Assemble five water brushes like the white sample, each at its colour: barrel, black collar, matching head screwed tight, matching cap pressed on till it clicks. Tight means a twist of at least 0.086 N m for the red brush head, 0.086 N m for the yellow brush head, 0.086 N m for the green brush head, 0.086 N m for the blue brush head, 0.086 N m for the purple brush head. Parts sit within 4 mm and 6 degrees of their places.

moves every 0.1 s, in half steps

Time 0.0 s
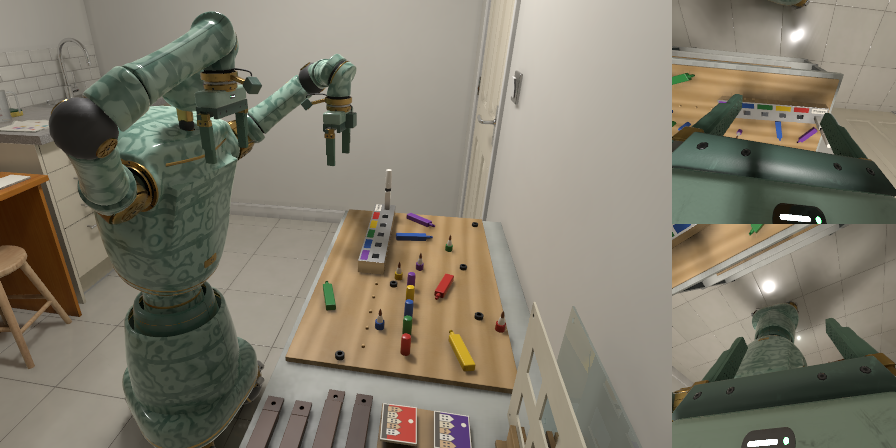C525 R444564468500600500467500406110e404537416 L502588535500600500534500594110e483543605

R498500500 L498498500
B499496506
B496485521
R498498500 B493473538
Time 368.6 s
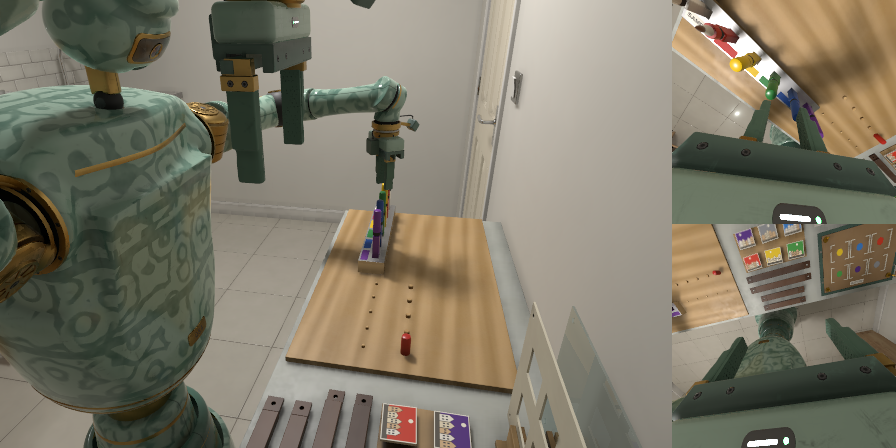C525 R486530349499600500480500402110e442500298 L530598510500600500532500405038e464553536

L504492398
L502506394
L500514396
L502518398
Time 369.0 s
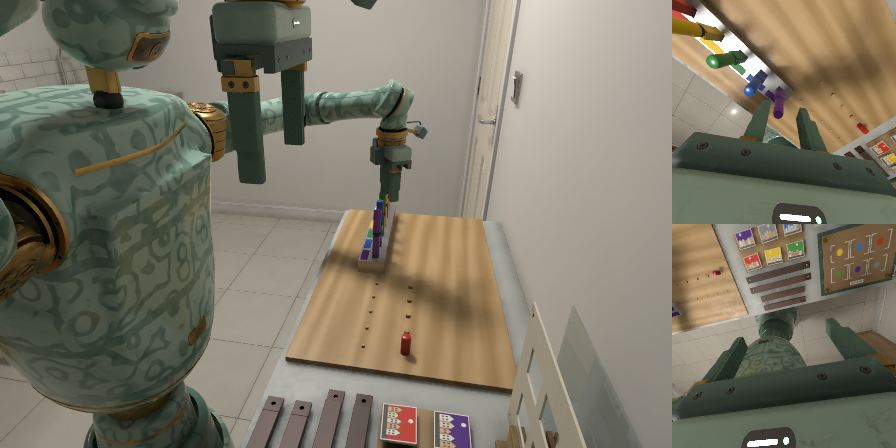C525 R486530349499600500480500402110e442500298 L531597485500600500532500405038e475554530

L502522398
L502524398
L500526398
L502528400
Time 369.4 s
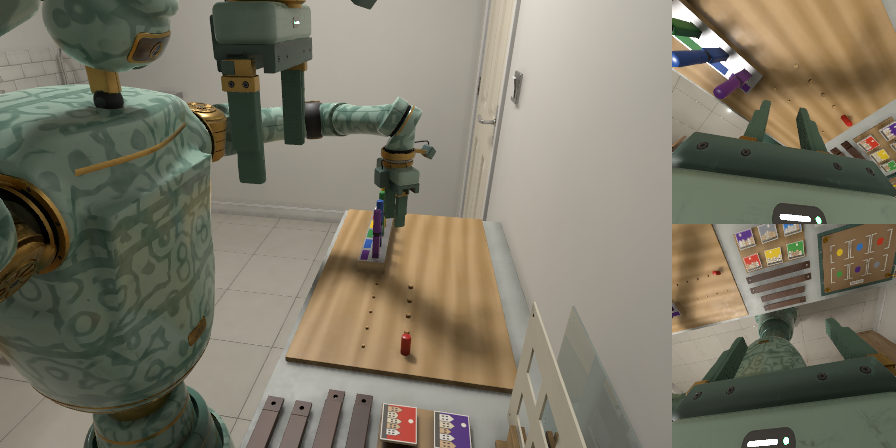C525 R486530349499600500480500402110e442500298 L531602462500600500532500405038e487557519

L502532402
L502534400
L502536402
L500538404
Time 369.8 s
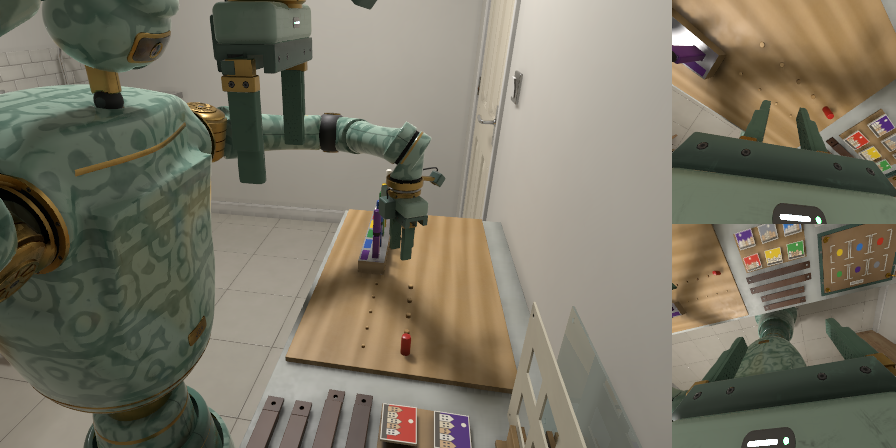C525 R486530349499600500480500402110e442500298 L532610441500600500532500405038e498562504

L500540404
L502544406
L503548410
L501552420
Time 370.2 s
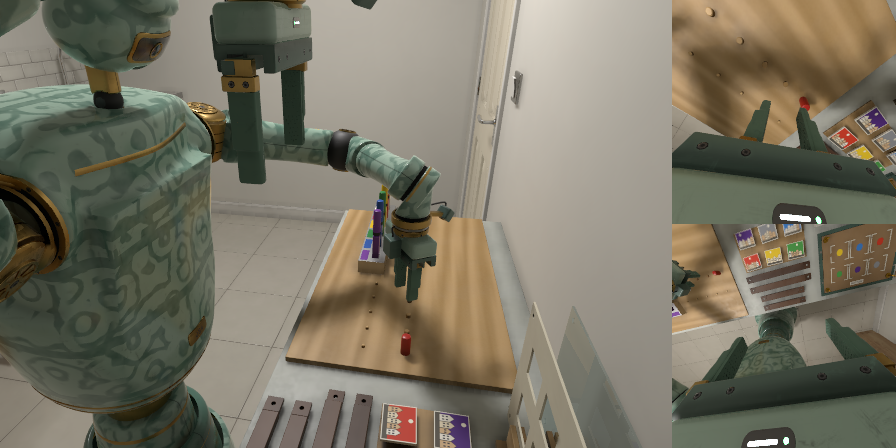C525 R486530349499600500480500402110e442500298 L532620420500600500532500405038e505568487

L500550434
L502544458
L503534478
L502518492
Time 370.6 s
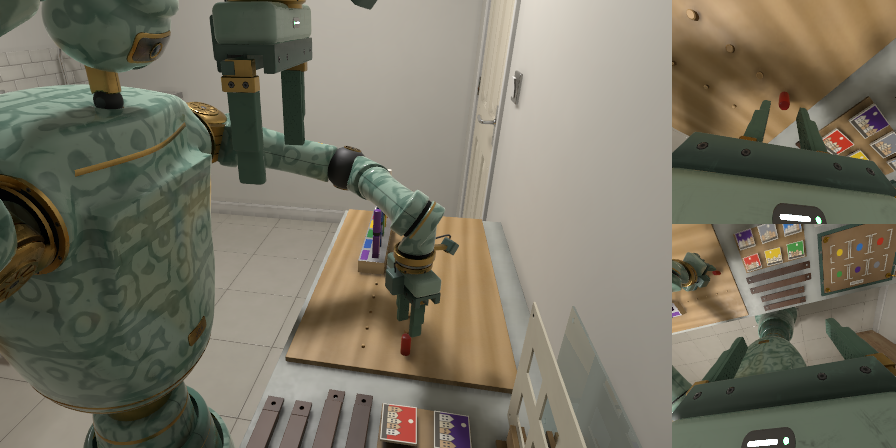C525 R486530349499600500480500402110e442500298 L532629409500600500532500405038e506574477

L500506500
hold
hold
hold
hold
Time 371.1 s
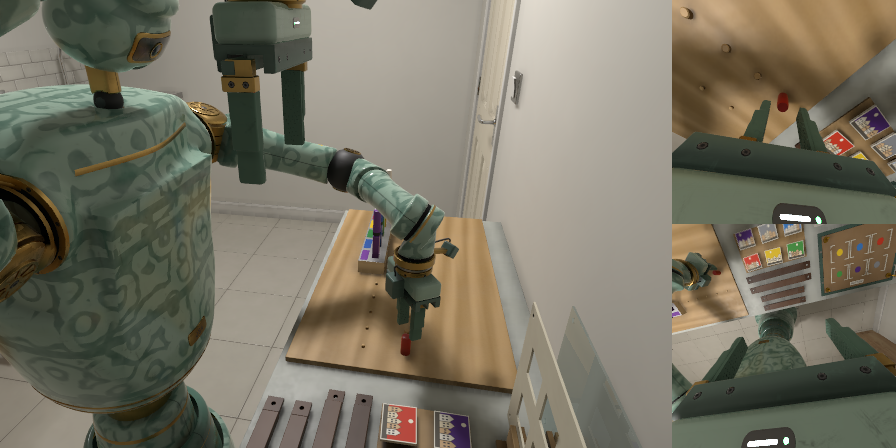C525 R486530349499600500480500402110e442500298 L532630409500600500532500405038e505575477

L496508500
L494520500502500500500
L496524500
L498522500
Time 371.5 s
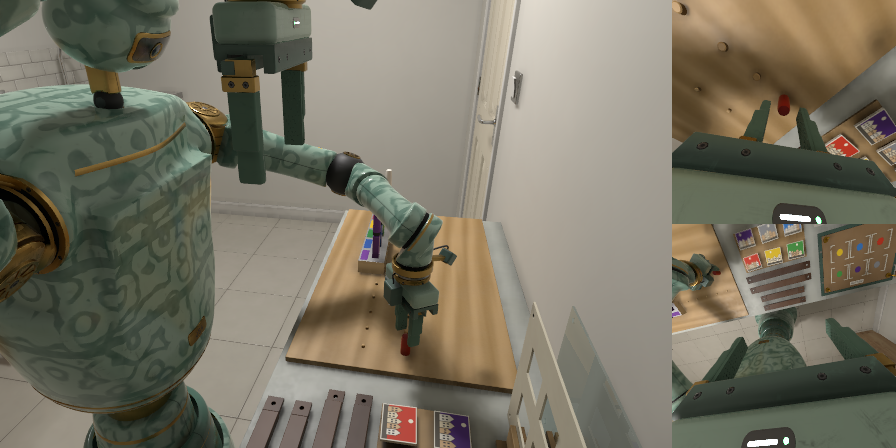C525 R486530349499600500480500402110e442500298 L531634409500600501532501405038e505577477

L498522500
L498524500
L498522500
L500514500
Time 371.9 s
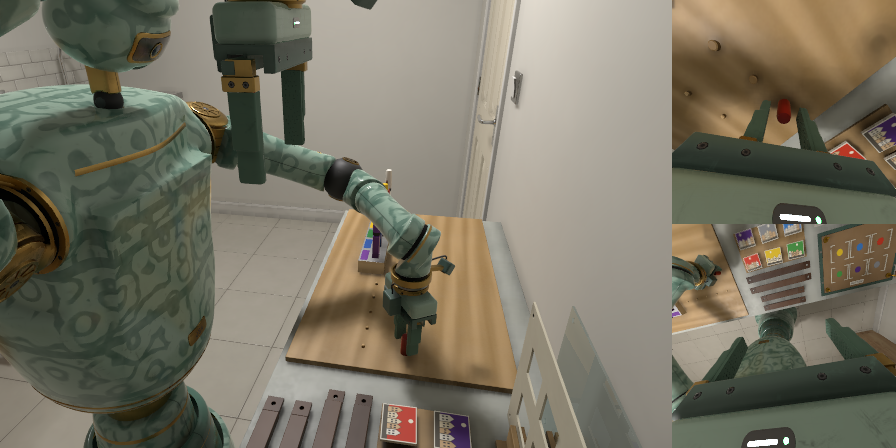C525 R486530349499600500480500402110e442500298 L531639409500600501532501405038e504580476

L500506500
hold
hold
L500500500500500500471
hold
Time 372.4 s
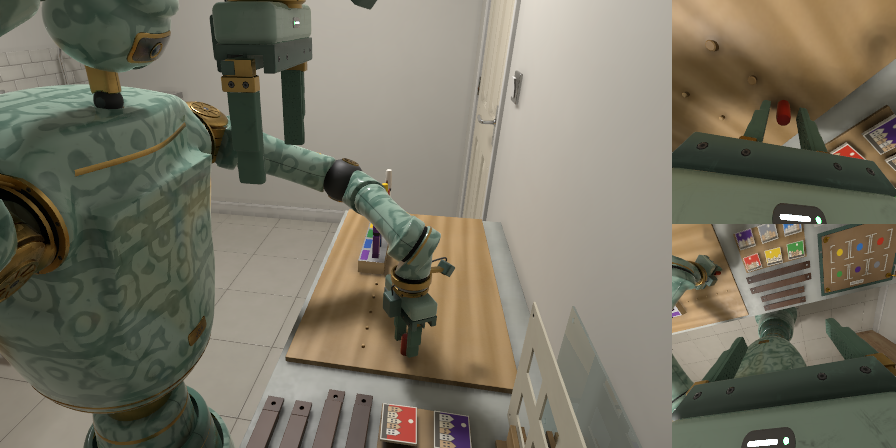C525 R486530349499600500480500402110e442500298 L531640409500600501532501405036e504580476

hold
hold
hold
hold
L498466502
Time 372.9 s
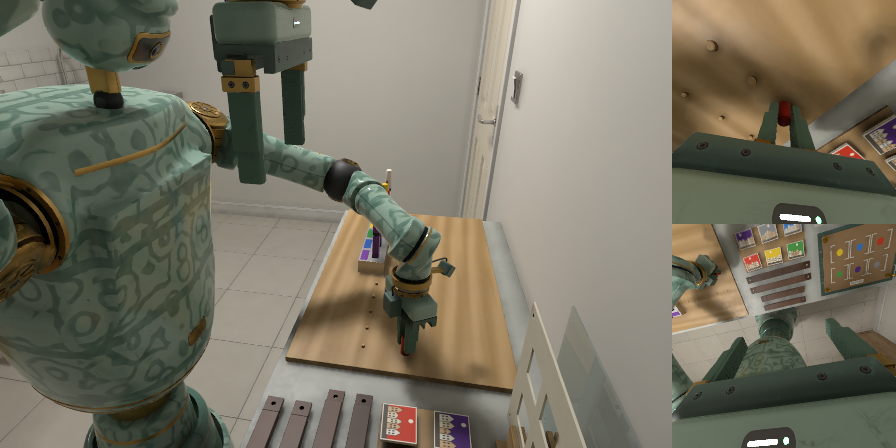C525 R486530349499600500480500402110e442500298 L531639409500600501532501405017e504580476

L498432508498500500500
L500422536
L500430568
L501440590
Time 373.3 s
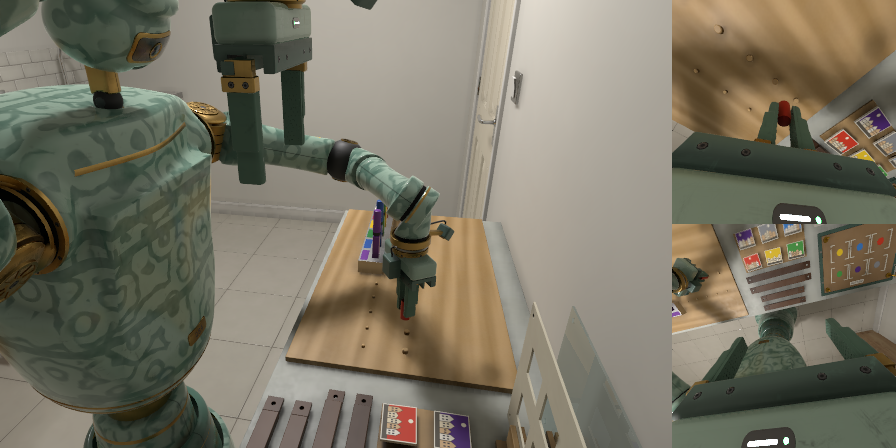C525 R486530349499600500480500402110e442500297 L531624419501600499532499405017e505572485

L502446598
L502452602
L502456602
L502458606
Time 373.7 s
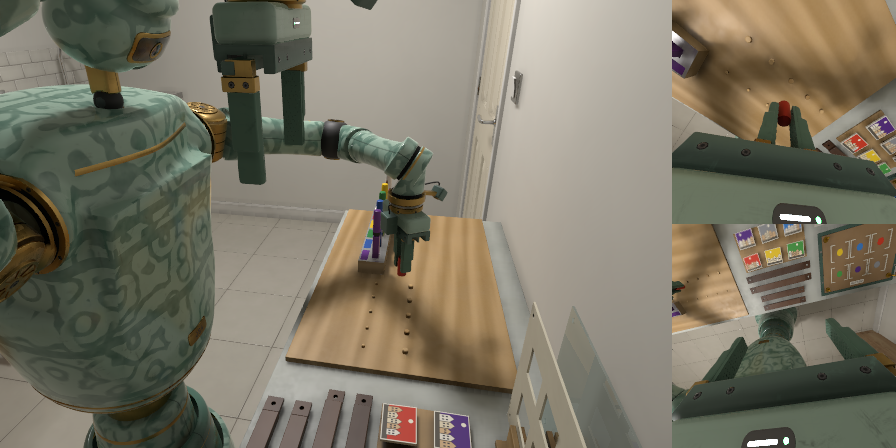C525 R486530349499600500480500402110e442500297 L532614441500600499532499405017e499565503

L500460606
L500462606
L502464608
L502466608
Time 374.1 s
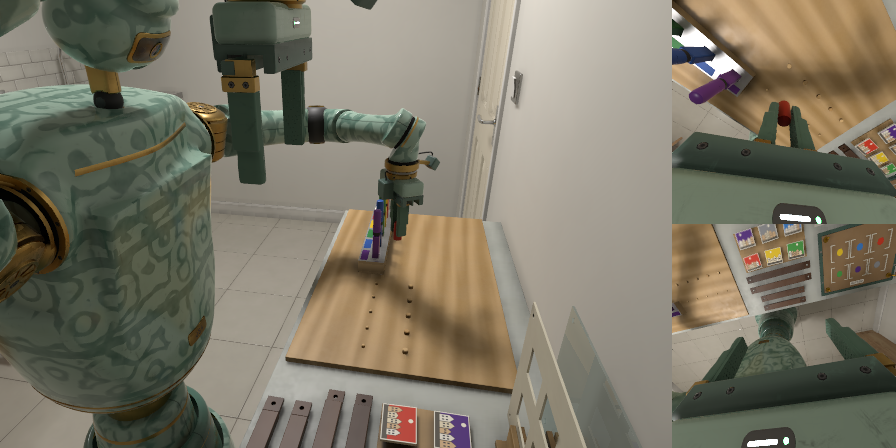C525 R486530349499600500480500402110e442500297 L533606464500600499532499405017e488559518

L502466606
L502468606
L502470606
L500472608
